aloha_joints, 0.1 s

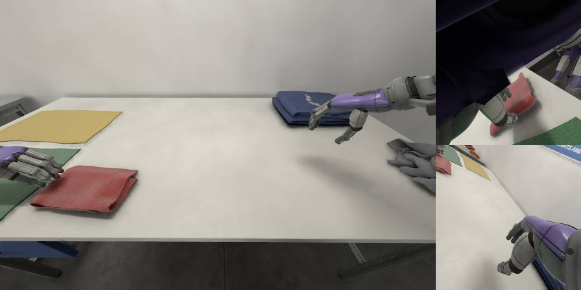R joints 128 78 -80 103 103 -58 -17, 546 -305 932, 12 6 -99, 76 64 13, 56, tips 15 11 124, 21 82 126, 4 82 125, -13 82 122. L joints 112 67 -87 34 152 -115 -115, 446 463 843, 1 -48 -88, 0 88 -48, 38, tips 15 -20 124, 21 -73 125, 4 -73 125, -13 -74 122. Torso joints 275. Base. Head 0 40. Camera 210 0 1167, 77 0 -64, 0 -100 0
[1.960, 1.168, -1.520, 0.598, 2.659, -2.001, -2.000, 0.40, 0.015, -0.020, 0.124, 0.021, -0.073, 0.125, 0.004, -0.073, 0.125, -0.013, -0.074, 0.122, 2.232, 1.354, -1.395, 1.798, 1.804, -1.018, -0.294, 0.58, 0.015, 0.011, 0.124, 0.021, 0.082, 0.126, 0.004, 0.082, 0.125, -0.013, 0.082, 0.122, 0.275, 0.000, 0.000, 0.000, -0.001, 0.698]

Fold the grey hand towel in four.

[1.991, 1.174, -1.520, 0.603, 2.627, -2.005, -1.984, 0.46, 0.015, -0.016, 0.124, 0.021, -0.077, 0.125, 0.004, -0.077, 0.125, -0.013, -0.078, 0.122, 2.232, 1.354, -1.395, 1.798, 1.804, -1.018, -0.294, 0.58, 0.015, 0.012, 0.124, 0.021, 0.082, 0.125, 0.004, 0.082, 0.125, -0.013, 0.082, 0.122, 0.275, 0.000, 0.000, 0.000, -0.001, 0.697]
